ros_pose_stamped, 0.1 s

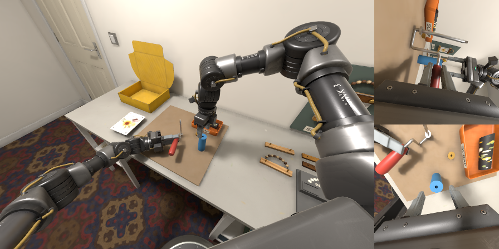R 529 -218 948, 0 0 -100, 63 -78 0, 60. L 577 -93 879, -6 -100 0, 0 0 100, 22. Base. Head -16 44. Camera 129 -23 1414, 69 -20 -69, -27 -96 0
right_pose: {position: {x: 0.5292, y: -0.2175, z: 0.9478}, orientation: {x: 0.943, y: 0.333, z: 0.000, w: 0.001}}
right_gripper: {position: 0.0603}
left_pose: {position: {x: 0.5769, y: -0.0931, z: 0.8788}, orientation: {x: 0.707, y: -0.020, z: -0.019, w: 0.706}}
left_gripper: {position: 0.0217}
base: {forward: 0.0000, left: 0.0000, turn_left: 0.000}
head: {pan: -0.278, tilt: 0.768}

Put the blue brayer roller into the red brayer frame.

right_pose: {position: {x: 0.5296, y: -0.2171, z: 0.9366}, orientation: {x: 0.943, y: 0.333, z: 0.000, w: 0.001}}
left_pose: {position: {x: 0.5769, y: -0.0930, z: 0.8791}, orientation: {x: 0.707, y: -0.020, z: -0.020, w: 0.706}}
left_gripper: {position: 0.0000}
